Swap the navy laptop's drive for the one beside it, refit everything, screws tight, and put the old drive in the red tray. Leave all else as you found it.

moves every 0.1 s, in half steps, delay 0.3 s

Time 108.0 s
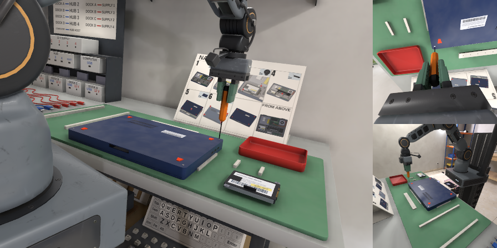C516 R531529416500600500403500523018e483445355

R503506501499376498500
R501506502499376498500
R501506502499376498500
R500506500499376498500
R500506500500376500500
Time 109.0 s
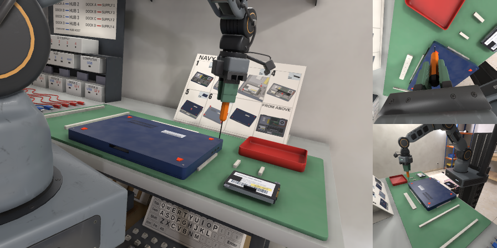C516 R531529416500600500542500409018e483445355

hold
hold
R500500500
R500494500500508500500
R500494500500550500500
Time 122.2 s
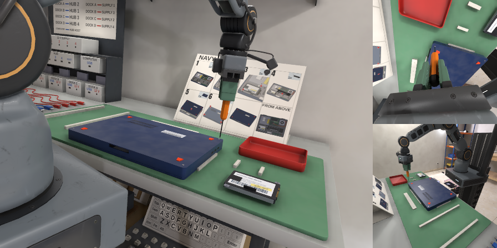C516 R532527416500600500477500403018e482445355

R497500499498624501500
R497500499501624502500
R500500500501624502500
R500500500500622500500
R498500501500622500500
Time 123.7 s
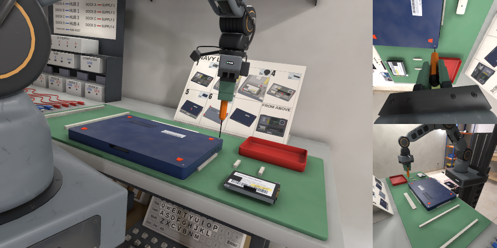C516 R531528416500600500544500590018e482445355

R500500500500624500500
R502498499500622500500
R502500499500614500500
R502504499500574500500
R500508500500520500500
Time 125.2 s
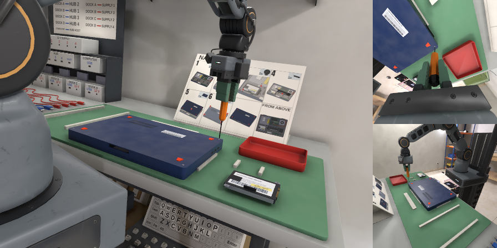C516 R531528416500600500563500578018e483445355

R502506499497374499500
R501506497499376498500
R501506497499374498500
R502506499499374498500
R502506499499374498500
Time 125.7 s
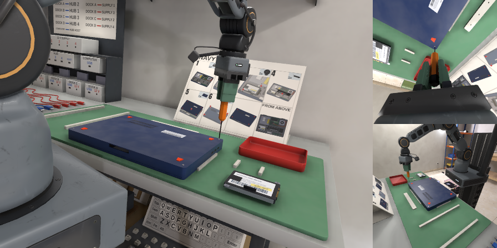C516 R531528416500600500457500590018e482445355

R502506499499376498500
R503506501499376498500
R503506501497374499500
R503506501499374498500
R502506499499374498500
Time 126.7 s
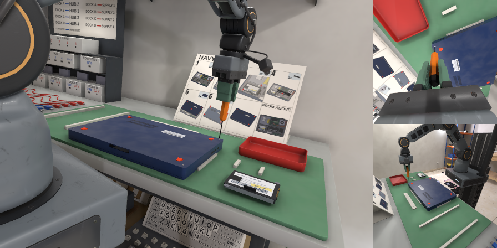C516 R531528416500600500456500410018e483445355

R500506500499382498500
R500506500500424500500
R500506500500470500500
hold
hold
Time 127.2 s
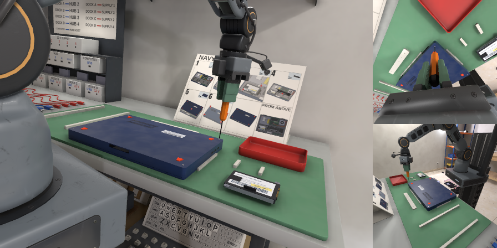C516 R531528416500600500557500418018e483445355

R500500500
R500494500500506500500
R500494500500548500500
R499496498500594500500
R502498499500618500500
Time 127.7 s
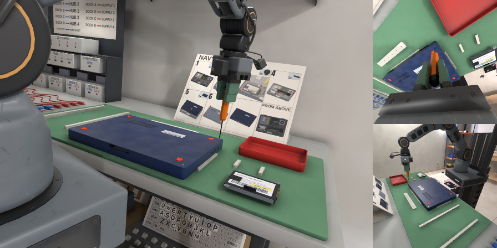C516 R532528416500600500561500421018e483445355

R502498499500622500500
R499500498500622500500
R499500498500624500500
R499500498501624502500
R500500500501622502500
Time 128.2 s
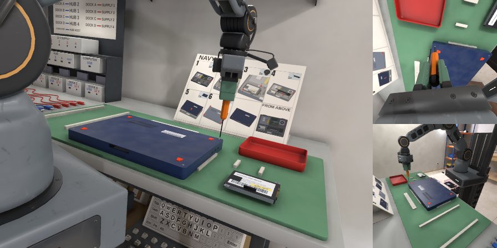C516 R532527416500600500466500406018e482445355

R500500500501622502500
R498500501498624501500
R497500499498624501500
R498500501500622500500
R500500500502622499500
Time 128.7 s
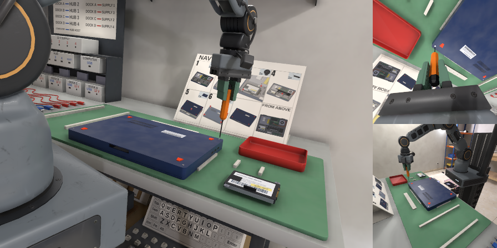C516 R531527416500600500400500490018e482445355

R500500500500616500500
R500504500501574502500
R500508500500520500500
R500508500500456500500
R500504500500406500500
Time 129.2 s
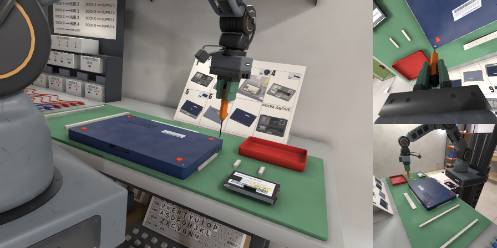C516 R531527416500600500434500575018e482445355

R502504499500380500500
R502506499500376500500
R500506500500376500500
R500506500499376498500
R500506500499374498500
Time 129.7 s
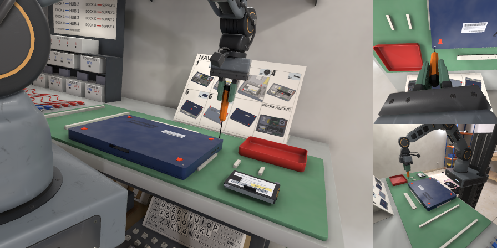C516 R531528416500600500403500522018e483445355

R502506499499374498500
R502506499500374500500
R500506500499376498500
R501506502499376498500
R501506502499374498500
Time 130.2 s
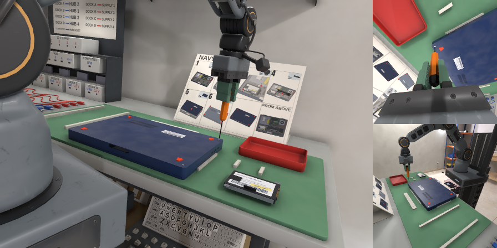C516 R532528416500600501447500415018e483445355

R501506502500374500500
R500506500500384500500
R500502500499426498500
R500498500500470500500
R500496500
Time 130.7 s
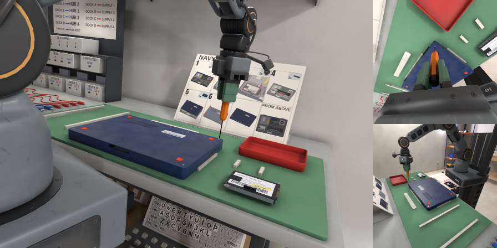C516 R532528416500600500551500414018e483445355

R500494500
R500494500
R500492500
R500490500
R500488500
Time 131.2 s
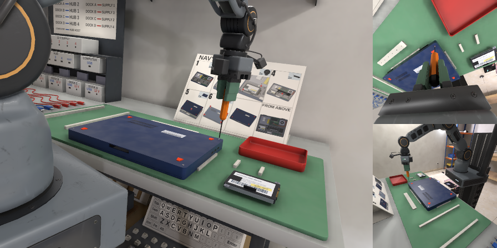C516 R531527416500600500562500421018e483445355

R500492500
hold
hold
R489498517500540500500
R476498539500580500500
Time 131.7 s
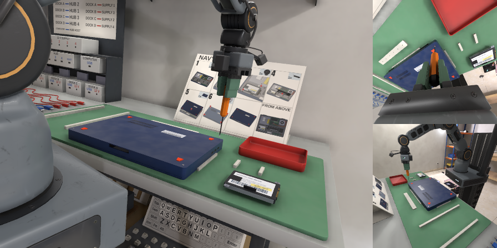C516 R531525416500600500562500421018e482444354

R461498561500598500500
R452498575500598500500
R447496582500598500500
R447498582500598500500
R456510568501598502500
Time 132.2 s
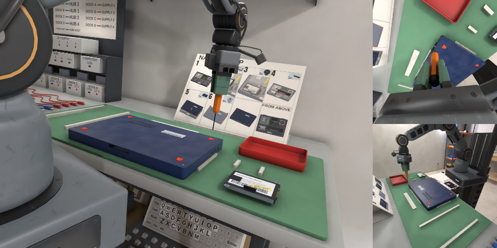C516 R524525427500600500503500400018e480448360

R468522550501598502500
R482528529501598502500
R489526513500592500500
R496516505500560500500
hold
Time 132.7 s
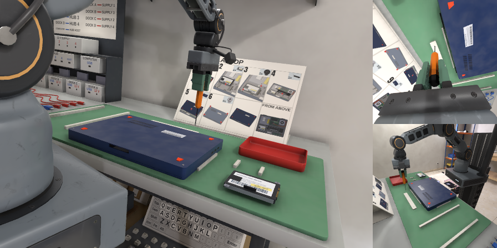C516 R515527443500600500430500428018e478456369

hold
hold
hold
hold
hold
R500504500
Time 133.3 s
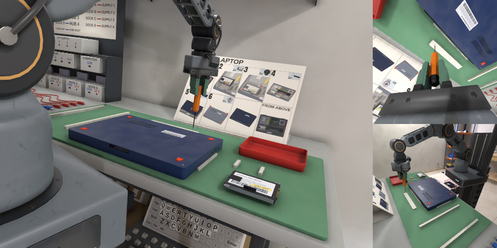C516 R514530444500600500410500457018e478458371

R501508502
R501510502
R501508502
R500506500
R500506500
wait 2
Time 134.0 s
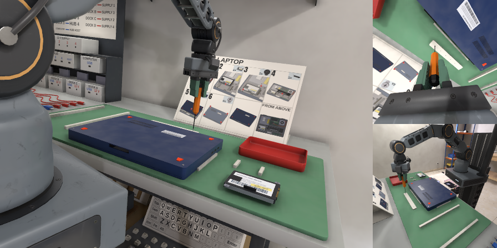C516 R514532444500600500410500457018e478459371

hold
R502500499
R502502499
R500504500
R500504500
hold
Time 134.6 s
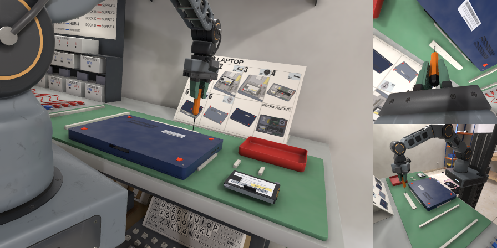C516 R514533444500600500410500457018e478459372

hold
R500500500
hold
hold
R499500498
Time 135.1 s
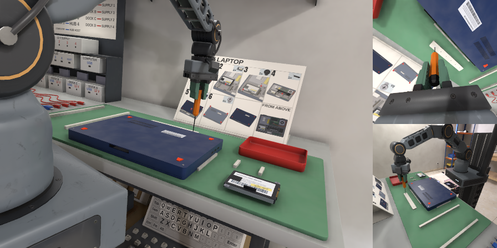C516 R514534444500600500410500457018e478460372

R501498497
R502498495
R502500492
R501500490
R504498491
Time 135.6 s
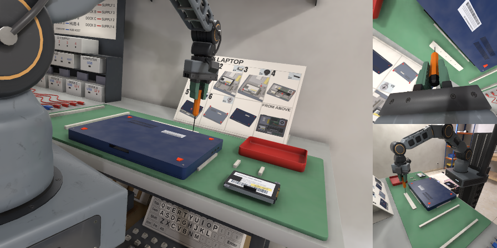C516 R514533444500600500410500457018e478459371

R504492491
R502484492500508500500
R498466485500548500500
R497454474500590500500
R495460450500610500500
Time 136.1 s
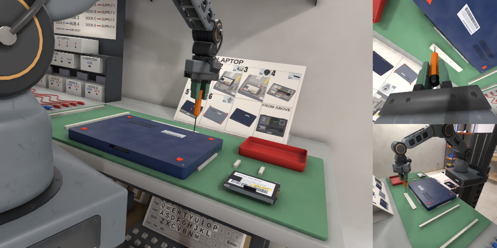C516 R515533442500600500410500457018e478457370

R494476432500614500500
R490488421500614500500
R489494419501614502500
R489498419499614503500
R492498420499614503500
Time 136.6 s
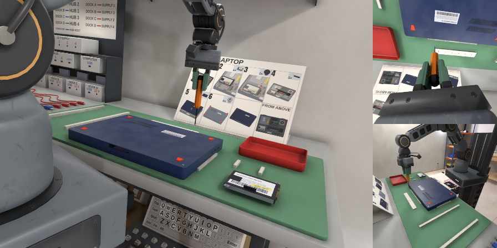C516 R514525432500600500405500530018e475447362

R492498420498614501500
R491498418498616501500
R491498418500616500500
R492498420500614500500
R492498420498614501500
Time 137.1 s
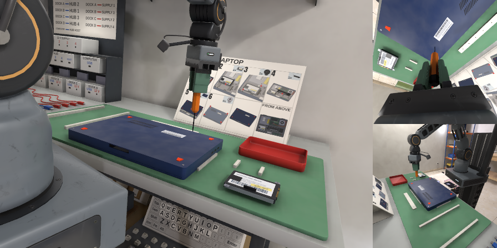C516 R511524411500600500477500597018e471435347

R492500420498614501500
R492498420500614500500
R492498420500614500500
R492498420500614500500
R493502426498614501500
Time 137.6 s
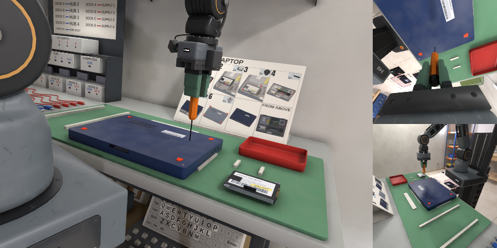C516 R508524387500600500580500560018e464426330

R494508444498614501500
R496516463500608500500
R499512482500568500500
R501506493500526500500
hold
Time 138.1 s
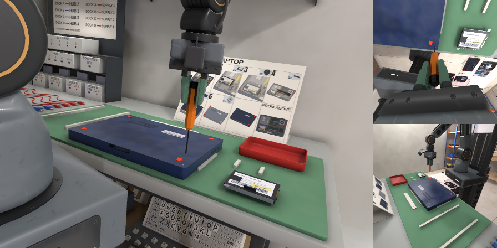C516 R506525369500600500593500462018e458424321

hold
hold
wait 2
R498502501
R497504502
R497508502
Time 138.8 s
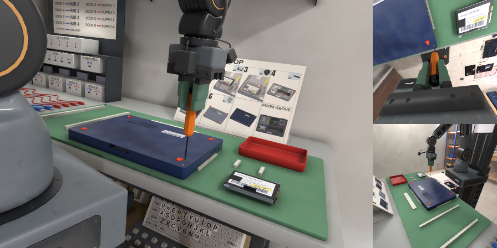C516 R506526368500600500583500444018e458424321

R498508501
R500508500
R500506500
hold
R500502500
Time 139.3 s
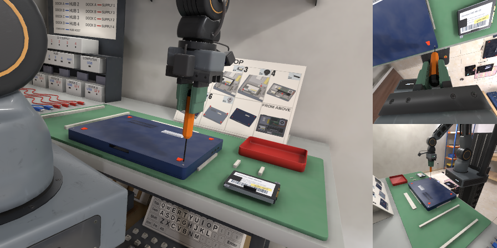C516 R506528368500600500583500444018e459424322

R500504500
R500504500500492500500
R500504500500450500500
R500504500500406500500
R500506500500382500500
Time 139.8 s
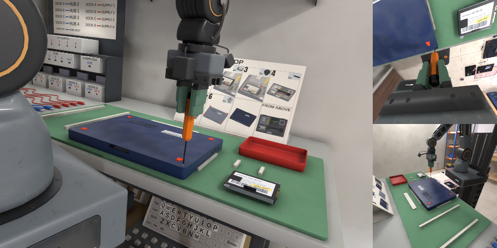C516 R506529368500600500583500444018e459424322

R500506500500376500500
R499506498500374500500
R499506498499374498500
R499506498499376498500
R499506498497376499500
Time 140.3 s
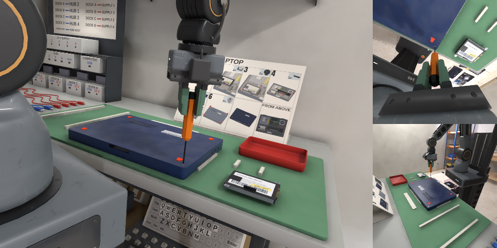C516 R506528368500600500591500541018e459424322

R500506500498376501500
R499506498498376501500
R499506498500376500500
R501506497499374498500
R502506499499374498500
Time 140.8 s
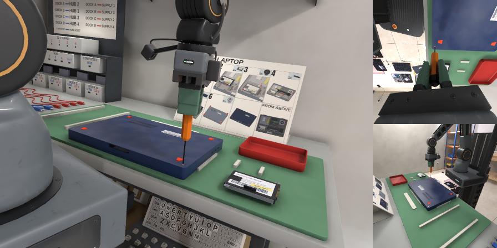C516 R505528368500600500504500600018e459424322

R502506499499376498500
R502506499499376498500
R502506499499376498500
R502506499499376498500
R502506499499376498500
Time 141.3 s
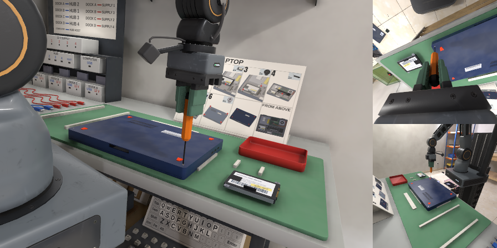C516 R506528368500600500412500547018e459424322

R502506499499374498500
R501506502497374499500
R501506502497376499500
R500506500500376500500
R500506500500374500500
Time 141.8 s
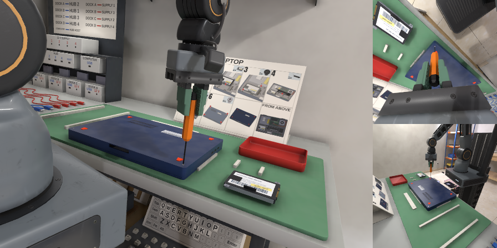C516 R506528368500600500420500441018e459424322

R500506500500376500500
R500506500499376498500
R500506500500384500500
R500506500500424500500
R500506500500470500500
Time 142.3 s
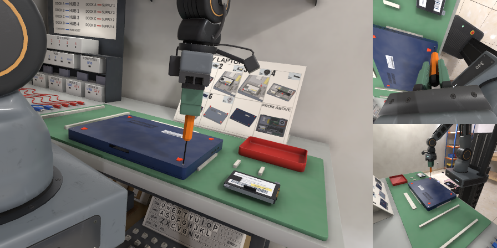C516 R506528368500600500518500402018e459424322

hold
hold
R500500500
R500494500500508500500
R500492500500548500500
R500494500500594500500
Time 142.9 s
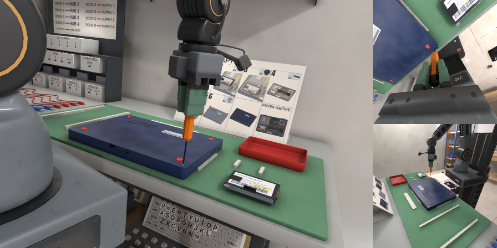C516 R506528368500600500549500413018e459424322

R500498500500618500500
R500500500500622500500
R499500498501622502500
R499500498501622502500
R501500497500624500500
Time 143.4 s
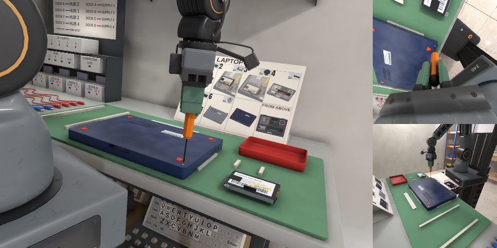C516 R506527368500600500495500400018e459424322

R500500500498624501500
R498500501501622502500
R498500501501622502500
R499500498500624500500
R500500500500624500500
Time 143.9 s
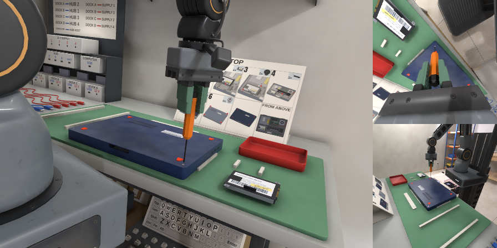C516 R506527368500600500404500471018e459424322

R500500500500622500500
R498500501501622502500
R498500501501624502500
R500500500500624500500
R500500500500622500500
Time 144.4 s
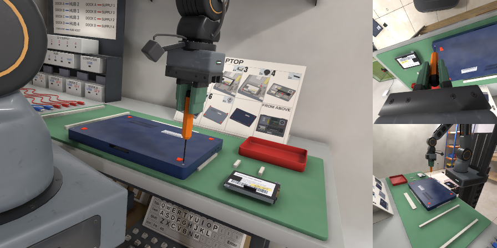C516 R506527367500600500432500573018e459424321

R501500502500622500500
R501500502501624502500
R501500502501624502500
R500500500500624500500
R500498500500622500500
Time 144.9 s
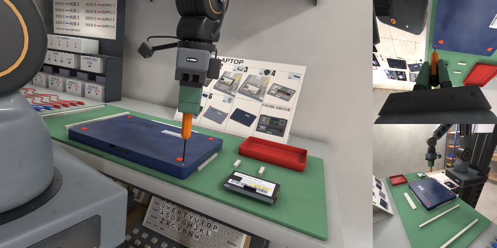C516 R505528368500600500537500593018e459424322

R500498500500622500500
R502500499500624500500
R503500501500624500500
R501500502500614500500
R500504500500574500500
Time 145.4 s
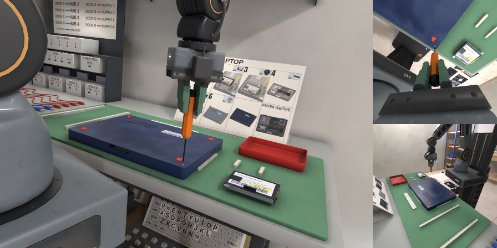C516 R506527368500600500600500507018e459424322

R500508500500520500500
R500508500500456500500
R500504500500406500500
R497504499500382500500
R497504499500376500500
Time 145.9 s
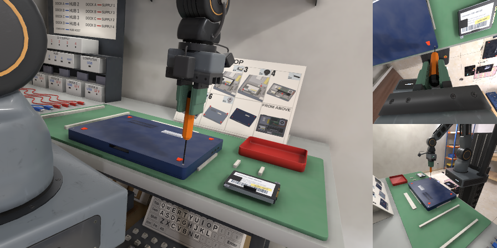C516 R506528368500600500586500449018e459424322

R499504498500374500500
R499504498500374500500
R499504498500374500500
R500506500499376498500
R500506500499376498500
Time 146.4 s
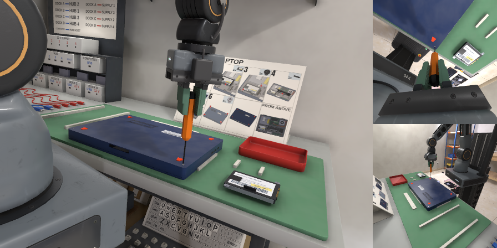C516 R506528368500600500586500550018e459424322

R500506500499374498500
R500504500500374500500
R502504499500374500500
R502504499500376500500
R500506500499376498500
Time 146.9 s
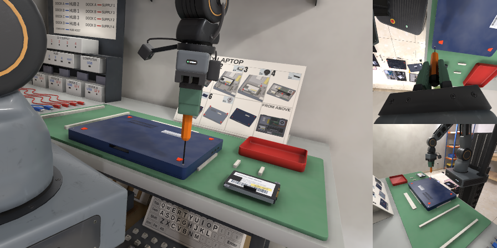C516 R505528368500600500492500600018e459424322

R500506500499374498500
R502506499499374498500
R502504499500376500500
R502504499499376498500
R500504500499374498500
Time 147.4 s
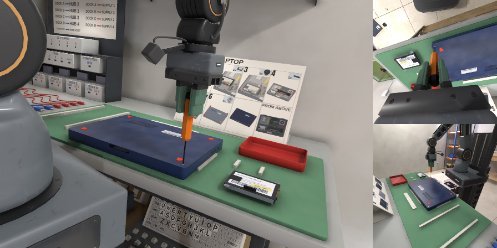C516 R506528368500600500407500536018e459424322

R500504500499374498500
R501506502499374498500
R501506502500376500500
R501504502500376500500
R500504500500374500500
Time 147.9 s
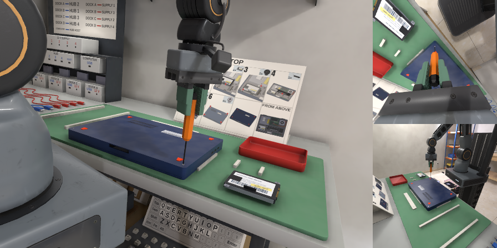C516 R506528368500600500427500432018e459424322

R500504500499374498500
R500504500499382498500
R500506500500424500500
R500506500500470500500
hold
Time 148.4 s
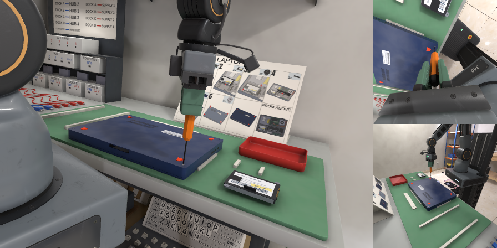C516 R506528368500600500529500404018e459424322

hold
R500498500
R500494500500508500500
R500492500500548500500
R499496498500594500500
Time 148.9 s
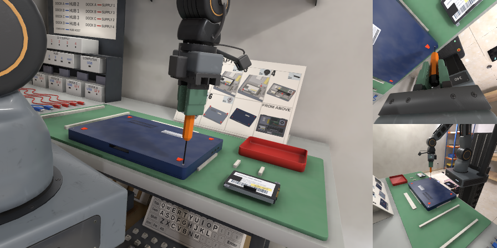C516 R506528368500600500550500413018e459424322

R500498500500618500500
R502500499500622500500
R500500500500622500500
R499500498501624502500
R499500498501624502500
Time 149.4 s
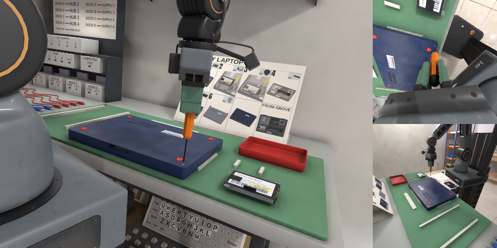C516 R506527368500600500474500404018e459424322

R499500498500624500500
R500500500500622500500
R498500501500622500500
R500500500501622502500
R500500500501624502500
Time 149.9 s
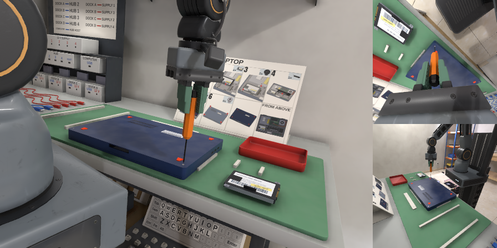C516 R506527368500600500402500482018e459424321

R500500500500624500500
R498500501500622500500
R498500501500622500500
R498500501501624502500
R500500500501624502500
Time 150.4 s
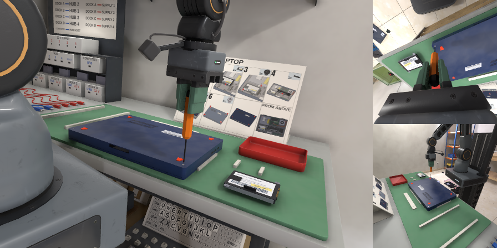C516 R506527368500600500441500581018e459424322

R500500500500624500500
R500498500500622500500
R501498502500622500500
R501500502500624500500
R501500502500624500500
